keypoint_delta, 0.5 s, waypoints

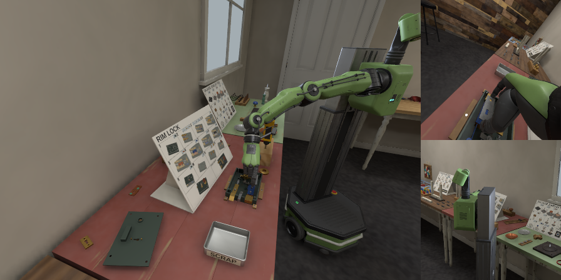R 188 480 622, 12 99 -3, -29 0 -96, 36, tips 15 11 124, 15 81 125, 7 45 63, -10 42 56. Base. Camera 550, 2 45 89, 100 -3 0

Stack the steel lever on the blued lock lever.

R502535499474503476476498507t500509499i501492500m500500500r500500500 B500500500
